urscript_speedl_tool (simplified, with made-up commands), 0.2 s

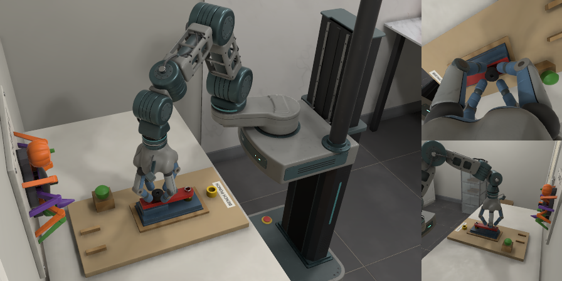R -113 840 885, 0 100 0, -69 0 72, 37, tips 0 -27 158, 28 0 157, 0 28 157, -28 0 158. Base. Camera 939, 2 60 80, 100 -3 0

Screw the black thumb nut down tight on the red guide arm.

speedl(in_tool([0.002, 0.000, 0.000, -0.01, 0.00, -2.26]), a=5)
rq_move(196)
set_thumb([0.000, 0.000, 0.000])
set_index([0.000, 0.000, 0.000])
set_middle([0.000, 0.000, 0.000])
set_ring([0.000, 0.000, 0.000])
set_base([0.000, 0.000, 0.00])
